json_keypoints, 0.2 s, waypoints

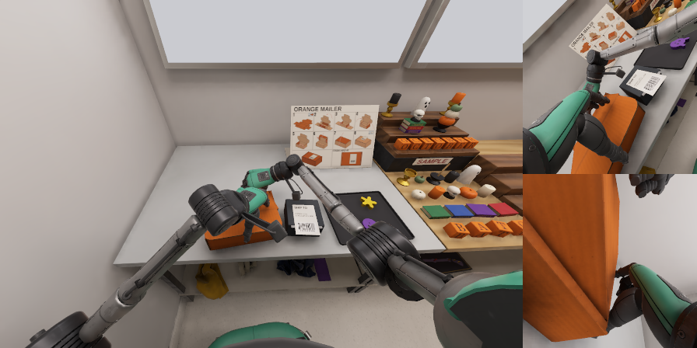R 567 -40 856, 33 35 -88, -21 93 29, 72, tips 15 -12 123, 15 106 124, 6 43 74, -10 40 66, -22 39 60. L 370 -47 969, 6 -5 -100, -83 56 -8, 96, tips 15 12 123, 21 -103 125, 4 -106 125, -13 -107 122, -28 -104 102. Base. Head -9 40. Camera 108 -14 1382, 72 -12 -68, -16 -99 1
{"right": {"points": [527.6, -82.3, 960.8, 577.2, -82.8, 842.2, 557.5, 2.8, 869.2], "thumb": [15.2, -12.4, 123.0], "index": [15.2, 105.7, 123.7], "middle": [6.4, 43.4, 74.1], "ring": [-9.8, 40.3, 66.0], "little": [-21.6, 39.1, 59.5]}, "left": {"points": [362.8, -41.2, 1088.6, 322.5, -14.9, 964.3, 418.5, -79.4, 973.7], "thumb": [14.7, 11.9, 122.8], "index": [20.6, -103.3, 125.0], "middle": [4.2, -106.5, 125.3], "ring": [-12.7, -106.8, 121.7], "little": [-27.8, -104.3, 102.2]}, "base": [0.0, 0.0, 0.000], "head": [-0.157, 0.694]}

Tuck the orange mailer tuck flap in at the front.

{"right": {"points": [527.6, -82.1, 960.8, 577.1, -82.8, 842.2, 557.3, 3.1, 869.2], "thumb": [15.3, -12.4, 123.1], "index": [15.3, 106.0, 123.4], "middle": [5.8, 43.4, 74.2], "ring": [-10.3, 40.3, 66.1], "little": [-20.9, 39.1, 59.6]}, "left": {"points": [356.6, -32.6, 1090.2, 328.5, -14.4, 961.2, 423.2, -77.4, 983.8], "thumb": [14.7, 11.4, 123.1], "index": [20.7, -105.8, 123.8], "middle": [4.2, -106.6, 125.2], "ring": [-12.6, -107.0, 121.7], "little": [-28.0, -103.6, 102.6]}}
